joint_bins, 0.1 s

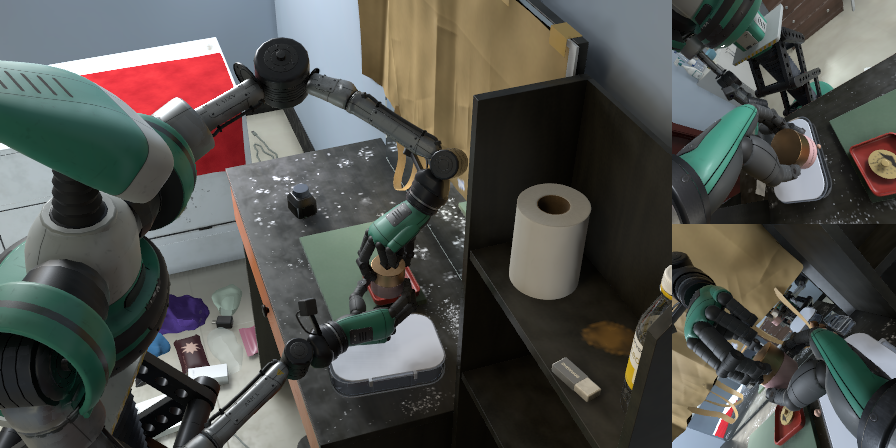R joints 20 0 -56 89 -58 -14 158, 450 249 140, 17 99 2, 99 -17 1, 53, tips 18 12 124, 24 80 125, 7 80 125, -10 43 56, -22 42 51. L joints -59 134 51 82 141 -93 -126, 452 256 179, 0 0 -100, 86 51 0, 52, tips 15 -12 125, 23 -79 125, 7 -79 126, -10 -43 56, -22 -42 51. Torso joints 239. Camera 560 -886 1181, -13 77 -62, 99 14 -4

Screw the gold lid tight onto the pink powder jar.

128 128 128 128 128 128 128 100 128 128 128 128 128 128 128 128 128 128 128 128 128 128 128 128 128 128 128 128 128 128 98 128 128 128 128 128 128 128 128 128 128 128 128 128 128 128 128
